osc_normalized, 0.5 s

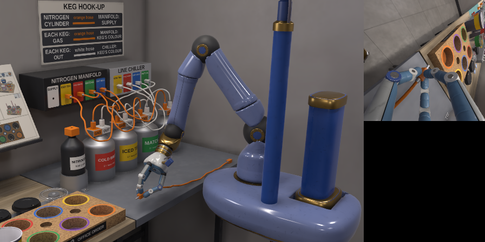R 354 277 70, 0 71 -70, 87 35 36, 8, tips 0 -14 146, 6 4 142, -13 8 146. Base. Camera -568 1346 702, 56 -79 -26, -81 -58 2

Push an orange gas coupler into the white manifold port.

[0.098, -0.007, 0.304, -0.029, 0.069, -0.056, 1.00, -0.006, 0.012, -0.006, -0.018, -0.004, -0.009, 0.012, -0.016, -0.013, 0.000, 0.000, 0.000]
